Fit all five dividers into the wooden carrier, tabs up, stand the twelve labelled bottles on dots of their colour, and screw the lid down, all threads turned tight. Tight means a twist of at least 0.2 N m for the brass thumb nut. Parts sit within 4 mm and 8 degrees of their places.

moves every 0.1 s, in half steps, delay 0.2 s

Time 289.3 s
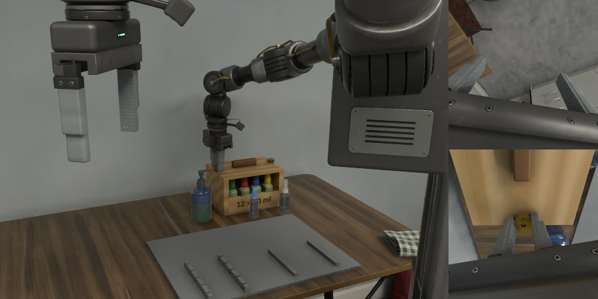C517 R491640641500600500551500414025e541548615 L468540378500600500478500402110e521452347

R496500496500616500500
R496500498500616502500
R496500498500616502500
R496500498500616502500
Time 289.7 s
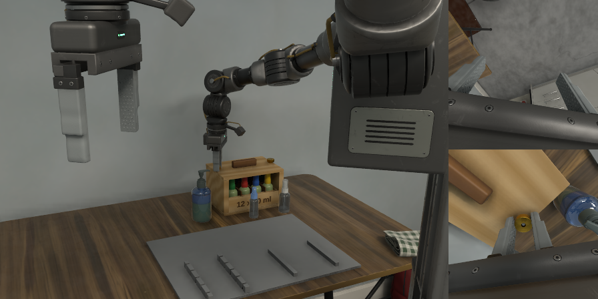C517 R491640641500600500472500404025e541551614 L468541378500600500478500402110e521452347

R496500500500616502500
R496500500500608500500
R496500500500572500500
hold
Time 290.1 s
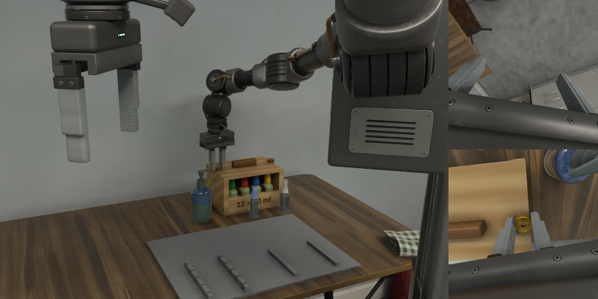C517 R491640641500600500410500456025e541554613 L468540378500600500478500402110e521452347

hold
hold
R498500500500488502510
R498500500500472502500
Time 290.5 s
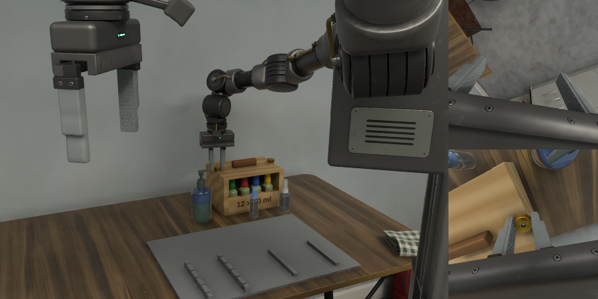C517 R491640641500600500403500476025e541554613 L468541378500600500478500402110e521452347

R498500500500440500500
R498500502500408500500e498484504
R498500500500394502500
R502500500500392500500
